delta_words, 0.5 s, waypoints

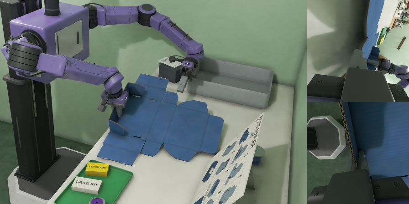R -90 847 1338, 11 93 35, 96 0 -29, 7. L 175 808 1496, -32 57 -76, -21 -82 -53, 0. Base. Camera 1670, 3 51 86, 100 -7 0

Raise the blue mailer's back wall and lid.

R left 18 up 16 near 20 tipaway 6 tipright 2 close 7 L right 18 up 2 near 65 tipnear 12 tipleft 7 B500500500
